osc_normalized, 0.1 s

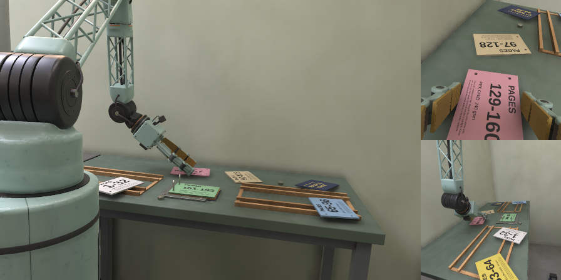R 615 411 32, 65 -44 -61, -56 -83 0, 104. Base. Camera -47 -733 369, 54 82 -17, 84 -54 5

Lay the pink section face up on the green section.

[0.023, -0.007, 0.124, -0.002, -0.003, 0.044, -0.07, 0.000, 0.000, 0.000]
